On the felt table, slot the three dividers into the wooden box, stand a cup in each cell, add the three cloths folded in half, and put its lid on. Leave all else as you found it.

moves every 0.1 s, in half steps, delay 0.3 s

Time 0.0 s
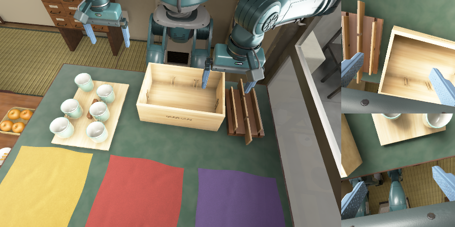C558 R451606388501600500401501512110e388561429 L541603337500600501401500512110e601559381

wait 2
B500499500
B501498500
B501496500
B501495500
B501495500
B502494500
B502493500
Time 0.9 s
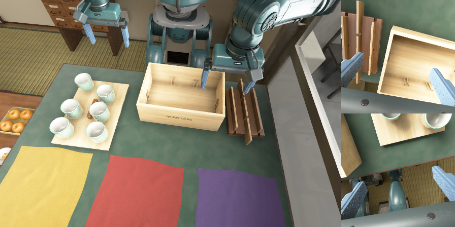C558 R450606388501600500401501512110e387561429 L540603337500600501401500512110e600559381

B502492500
B502491500
B503491500
B503490500
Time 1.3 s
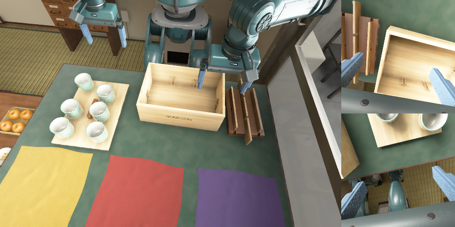C558 R448606388501600500401501512110e385561429 L537603336500600501401500512110e597559380

B503490500
B503490501
B503490501
B503489500
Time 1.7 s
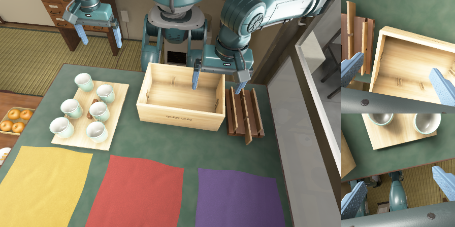C558 R444606387501600500401501512110e381561428 L533603336500600501401500512110e593559380

B503489500
B503490500
B503490500
B502490500
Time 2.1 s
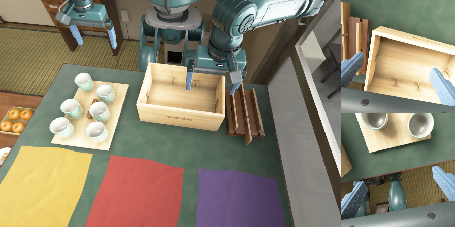C558 R440606386501600500401501511110e376561427 L530603335500600501401500512110e589559379

B502491500
B502492500
B502493500
B502493500
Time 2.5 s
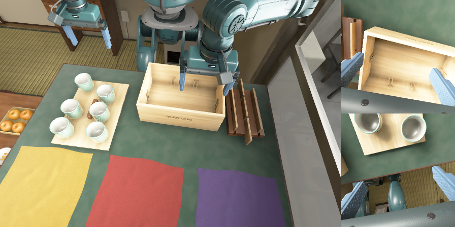C558 R435606385501600500401501511110e372561427 L524603334500600501401500512110e585559379

B502494500
B501495500
B501497500
B501498500
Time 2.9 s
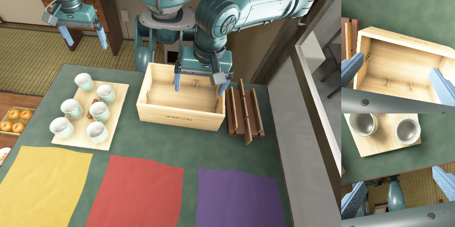C558 R432606385501600500401501511110e368561426 L521603334500600501401500512110e581559378

hold
hold
hold
hold
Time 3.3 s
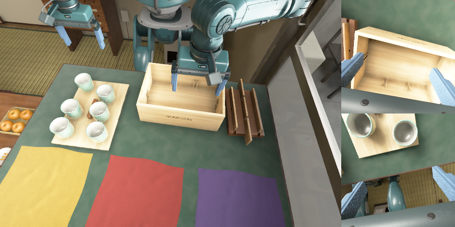C558 R430606385501600500401501511110e367561426 L519603334500600501401500512110e580559378

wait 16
R500502500e500494500 L500502500e502496499
Re498490501 Le502490499
Re498486501 Le504488499
Re498486501 Le504486499
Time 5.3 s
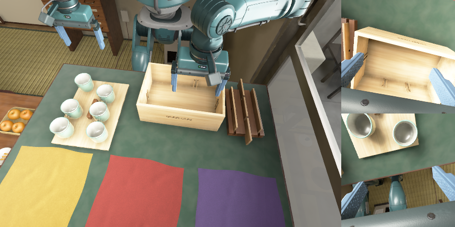C558 R430606385501600500401501511110e367561426 L519603334500600501401500512110e580559378

Re498482501 Le504484499
Re498480501 Le504482499
Re498476501 Le504480499
Re498474501 L500502500e502478499
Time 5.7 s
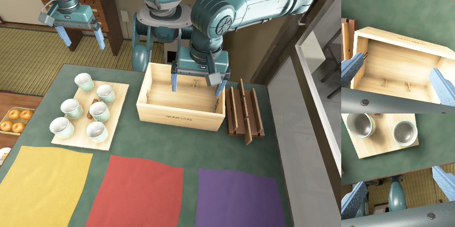C558 R430606385501600500401501511110e366558426 L519603334500600501401500512110e580556378

R500502500e500476500 Le502478499
Re499480498 Le502480499
Re499476498 Le502478499
Re499474498 Le502478499
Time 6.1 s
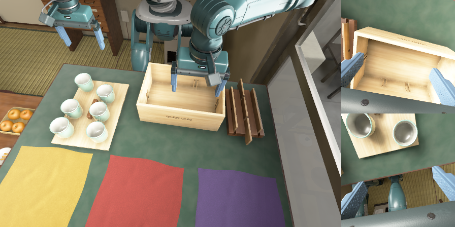C558 R430606385501600500401501511110e366553426 L519603334500600501401500512110e581552377

Re499474498 Le499478498
Re501472497 L499500498e499474498
R500500500e501470497 Le499474498
Re501470497 Le499474498
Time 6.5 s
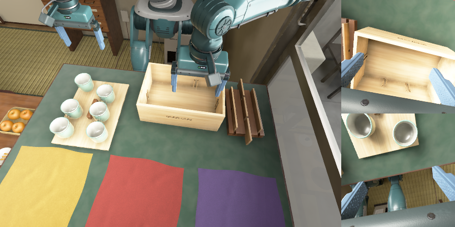C558 R430606385501600500401501511110e366548426 L519603334500600501401500512110e581547377

Re501472497 L500500500e500476500
Re501478497 Le500480500
R499498498e501484497 L500498500e498486501
Re501488497 Le498486501
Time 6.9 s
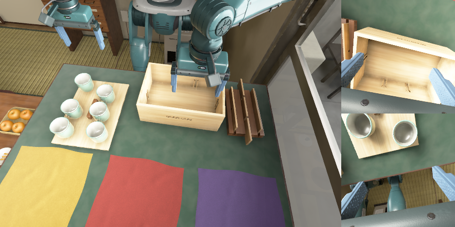C558 R430606385501600500401501511110e366542425 L519603334500600501401500512110e581542377

hold
hold
hold
hold
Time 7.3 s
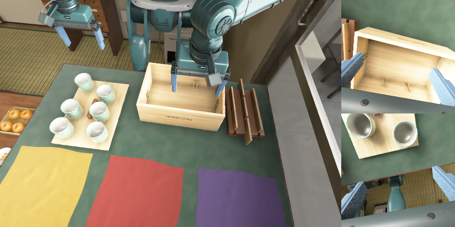C558 R430606385501600500401501511110e366538424 L519603334500600501401500512110e581538377

hold
hold
hold
L509502501500500500496
L521506505500500500486
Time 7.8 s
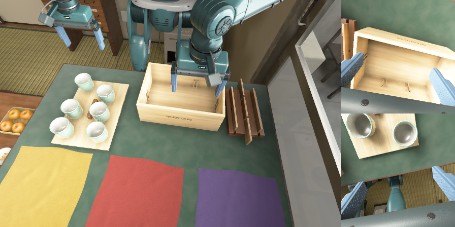C558 R430606385501600500401501511110e366538424 L519603334500600501401500512110e581538377

L538512510
L551518512500498500485
L567522515
L576526518500498500480
L583528519
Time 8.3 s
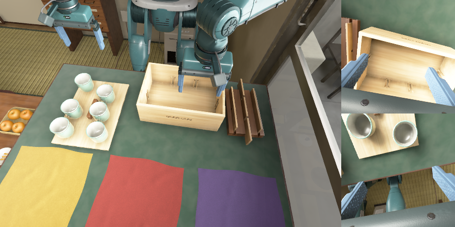C558 R430606385501600500401501511110e366538424 L522604334500600501401500512096e584538378

L583528519500498500479
L583528519
L583528519500498500479e548500547
L581530520e544498546
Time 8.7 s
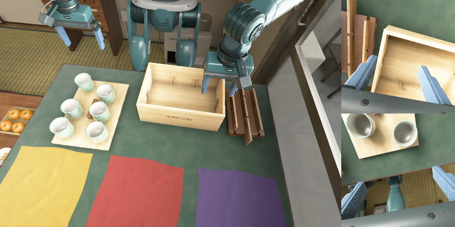C558 R430606385501600500401501511110e366538424 L539609338500600500401500510068e596540386

L578530517499498498483
L567534515
L553536511500498500500
L539540509
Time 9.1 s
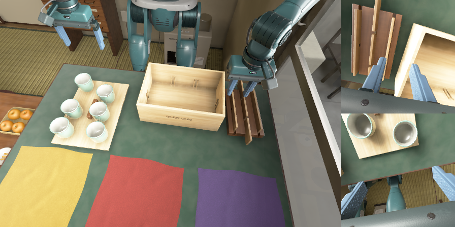C558 R430606385501600500401501511110e366538424 L557615342499600500400499509038e606541396

L529544505
L516548503
L506550500
L504540499
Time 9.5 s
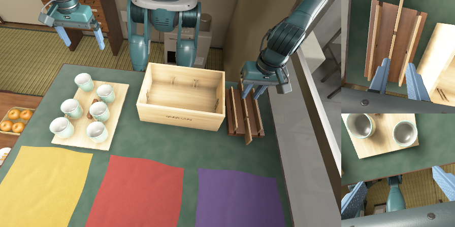C558 R430606385501600500401501511110e366538424 L568623345500600500400500508028e611543402

L502528499
L500512500
hold
hold
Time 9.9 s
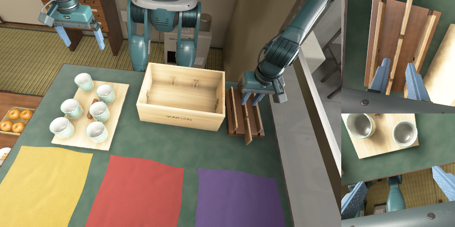C558 R430606385501600500401501511110e366538424 L571633345500600500400500508028e610546401

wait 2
L502508499500500500497
L503516501500500500496
L501526502
L501530502
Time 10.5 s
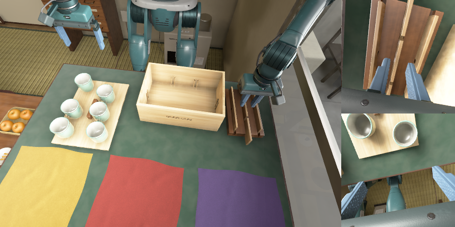C558 R430606385501600500401501511110e366538424 L571635345500600500400500508028e610547401

L501528502
L501520502
L501510502
hold
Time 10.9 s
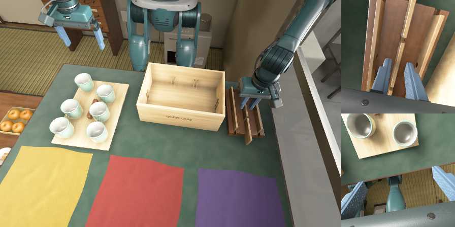C558 R430606385501600500401501511110e366538424 L571639345500600500400500508024e609549400

hold
L500500500500500500477
hold
hold
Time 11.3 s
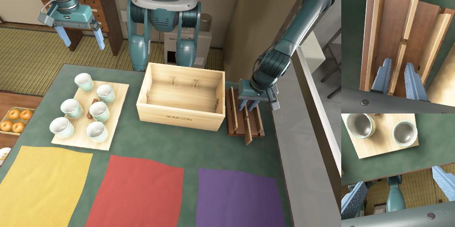C558 R430606385501600500401501511110e366538424 L571642345500600500400500508024e608550400

hold
hold
hold
hold
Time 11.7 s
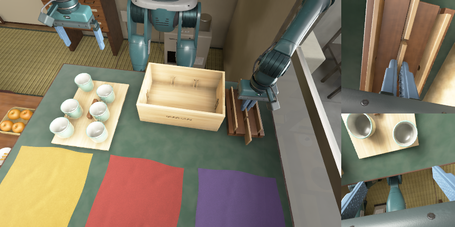C558 R430606385501600500401501511110e366538424 L571642345500600500400500508006e608550400

hold
L500490500
L500480500
L500468500
L500462500
L500456500
L500450500
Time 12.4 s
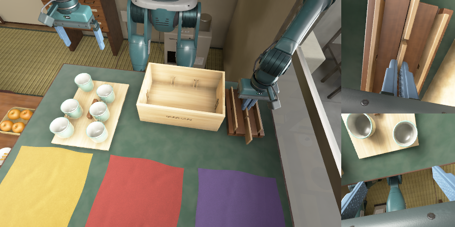C558 R430606385501600500401501511110e366538424 L571640345500600500400500508005e609549400

L498438501
L500428500e513468512
L500420500
L496422501502498499500
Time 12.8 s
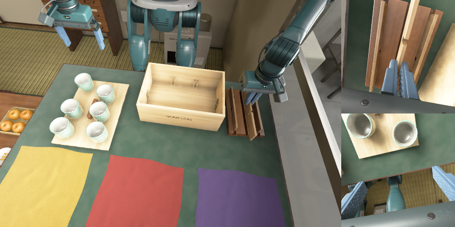C558 R430606385501600500401501511110e366538424 L571631345500600500400500508005e611546402

L486438503502490499500
L472462506500480500500
L462482507500472500500
L455494505500466500500
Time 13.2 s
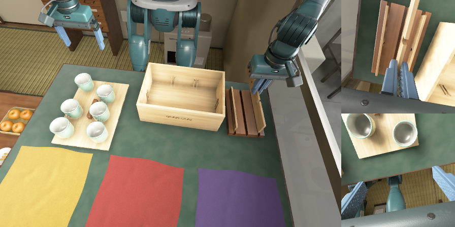C558 R430606385501600500401501511110e366538424 L571617345500600500400500508005e613540405

L453500506500466500500
L454500508500466500500
L452500508501464502500
L452500508501464502500
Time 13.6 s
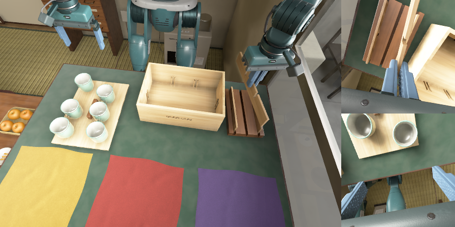C558 R430606385501600500401501511110e366538424 L564610347500600500401500488005e612539403

L452502508500466500500
L452502508500466500500
L454500508500464500500
L453500506498464501500
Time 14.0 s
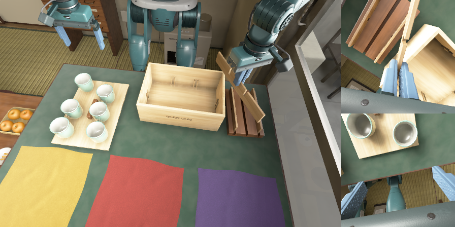C558 R430606385501600500401501511110e366538424 L554610348500600501407500463005e608540398

L453500506498466501500e477500476
L451500507500466500500e474494473
L452500508501464502500e472496474
L452500508501464502500e476504479
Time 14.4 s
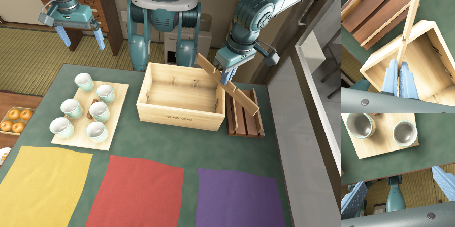C558 R430606385501600500401501511110e366538424 L544610350500600500419500441005e604541393

L454500508500466500500
L453500506500466500500
L453502506500464500500
L454500508498464501500
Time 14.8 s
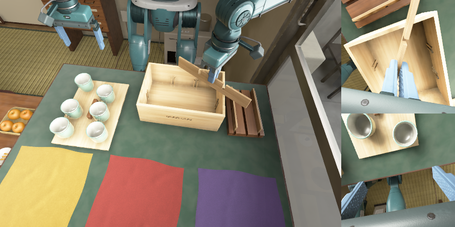C558 R430606385501600500401501511110e366538424 L534610352500600500437500422005e598540388

L454500508498464501500
L454500508500466500500
L460502506500470500500
L468504505500474500500
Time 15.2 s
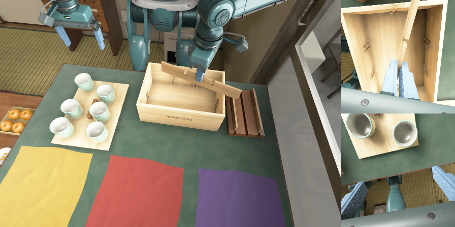C558 R430606385501600500401501511110e366538424 L524610353500600500459500409005e592542383

L478510504501482502500
L484518503501490502500
L492522501
L498520501
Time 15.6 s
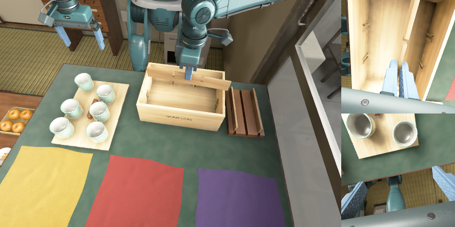C558 R430606385501600500401501511110e366537424 L515610355500600500481500402005e586543380

L500512500
hold
hold
hold
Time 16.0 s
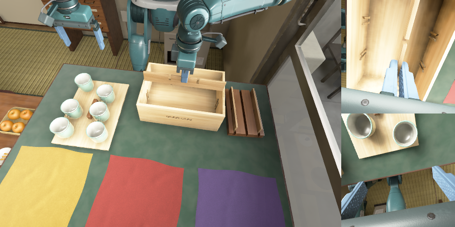C558 R430606385501600500401501511110e366537424 L513614355500600500485500401005e584545379

L503504501499498498500
L503506503
L501510504
L501512502
L500514500
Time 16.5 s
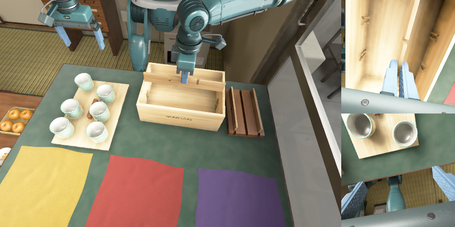C558 R430606385501600500401501511110e366537424 L513615355500600500486500401005e584546379

L499512498
hold
hold
hold
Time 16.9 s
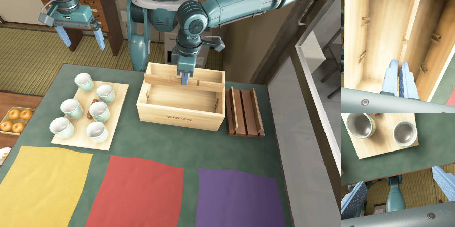C558 R430606385501600500401501511110e366537424 L514618356501600500486500401005e584547379

L503508501
L503518501
L501526502
L500528500
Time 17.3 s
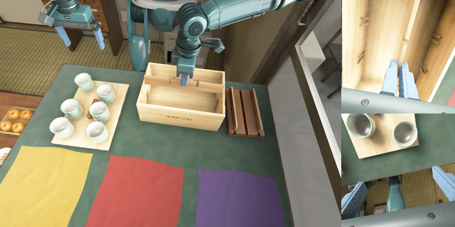C558 R430606385501600500401501511110e366537424 L513619355500600500486500401005e583547379

L500530500
L500530500
L500526500
L500522500
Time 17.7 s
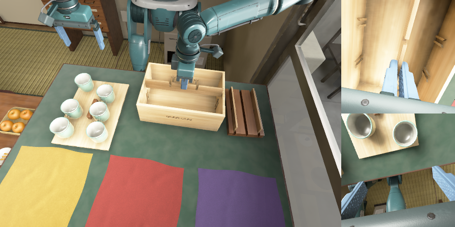C558 R430606385501600500401501511110e366537424 L514624356501600500486500401005e583550379

L500520500
L500520500
L500520500e495504498
L500520500e495504498
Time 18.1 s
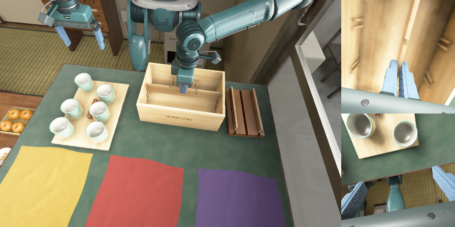C558 R430606385501600500401501511110e366537424 L514630356501600500486500401005e582552380

L500518500e496506499
L500520500
L500520500
L500520500
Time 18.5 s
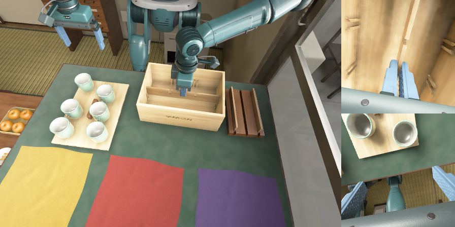C558 R430606385501600500401501511110e366538424 L514634356501600500486500401005e581554379

L500520500
L500520500
L500518500
L500516500
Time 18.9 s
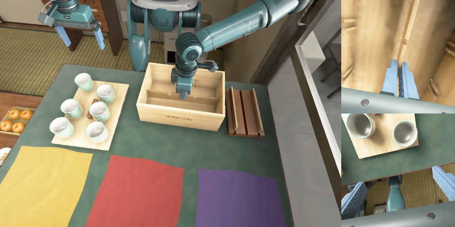C558 R430606385501600500401501511110e366538424 L514638356501600500486500401005e580556380

L500510500
hold
hold
L500502500500500500521
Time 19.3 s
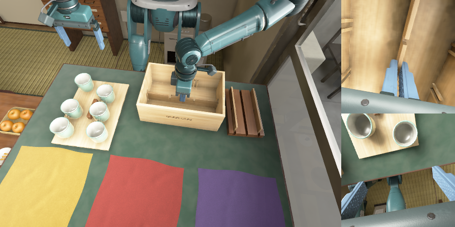C558 R430606385501600500401501511110e366538424 L514642356501600500486500401005e579558380

hold
hold
hold
hold
hold
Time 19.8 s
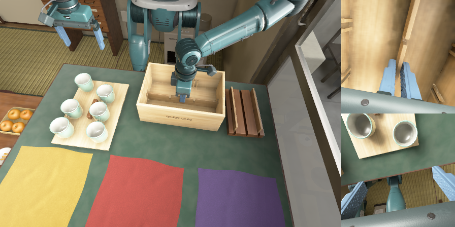C558 R430606385501600500401501511110e366538424 L514642356500600500486500401010e579558380

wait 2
L500490500
L500476500
L502458499
L500446500
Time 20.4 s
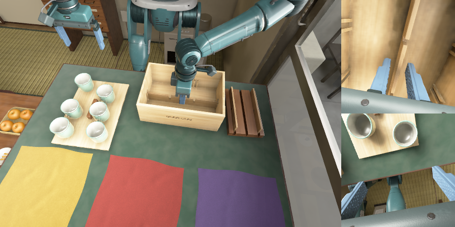C558 R430606385501600500401501511110e366538424 L514642356501600500486500401026e579558380

L500432500
L502422499
L511426496500506500500
L521442495502514499500
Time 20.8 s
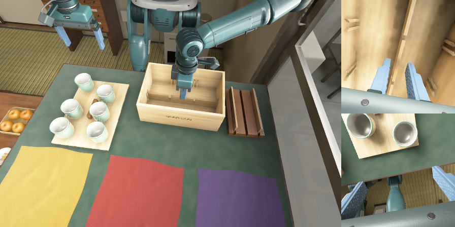C558 R430606385501600500401501511110e366538424 L514633356500600500486500401026e581554380

L529464492502524499500
L528482490500532500500
L530494489500534500500
L535498490500534500500
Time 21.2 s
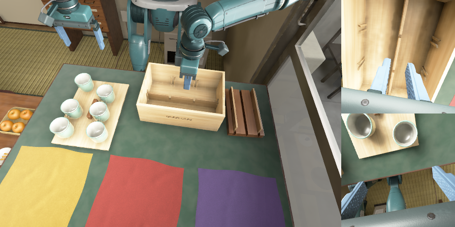C558 R430606385501600500401501511110e366538424 L517619355500600500479500402026e585547380

L536500489500536500500
L538500487500536500500
L538500487501534497500
L538500487501534497500
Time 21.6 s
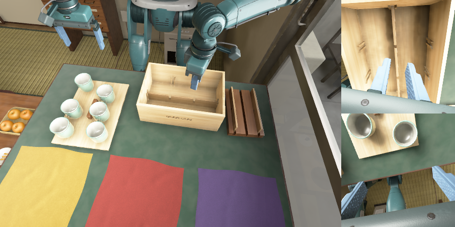C558 R430606385501600500401501511110e366538424 L523617353500600500459500409026e590545383

L538500487500534500500
L538500489500536500500
L538500489500534500500e520488514
L536500487500534500500
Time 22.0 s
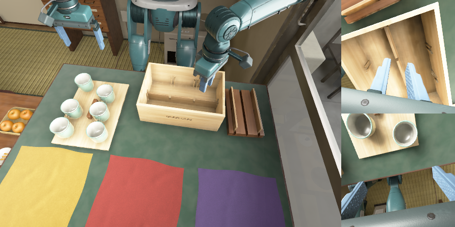C558 R430606385501600500401501511110e366538424 L532617350501600500434501425026e595544386

L538500487500534500500
L538500489500536500500
L538500489500536500500
L536500487500536500500
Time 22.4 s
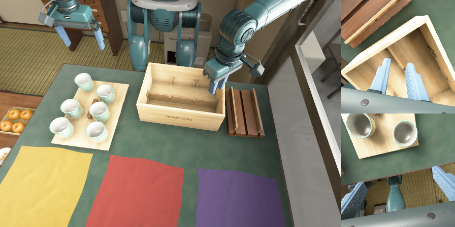C558 R430606385501600500401501511110e366538424 L540617347500600500417500444026e599542389

L538500487500534500500
L536500487500534500500
L536500487500534500500
L534502488499536498500
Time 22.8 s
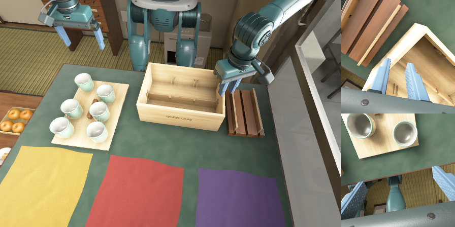C558 R430606385501600500401501511110e366538424 L548617344500600500405500467026e603542392

L531506491499534498500
L527514493502532499500
L525526491502524499500
L523540492500514500500
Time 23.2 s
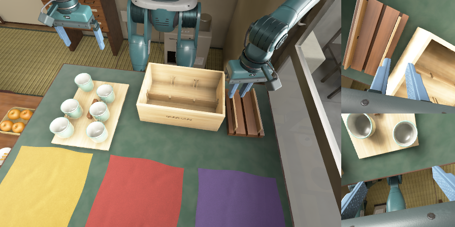C558 R430606385501600500401501511110e366538424 L555617342500600500400500492026e605541394

L515556495500506500500
L508562497500502500497
L500560500
L500550500
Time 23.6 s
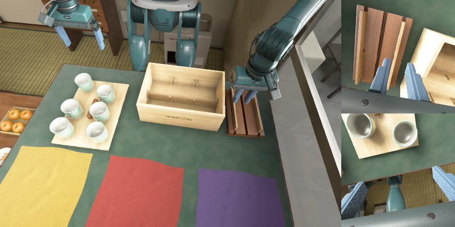C558 R430606385501600500401501511110e366538424 L560624340500600500400500507026e606543395

L500542500e488512491
L500536500
L500530500
L500524500
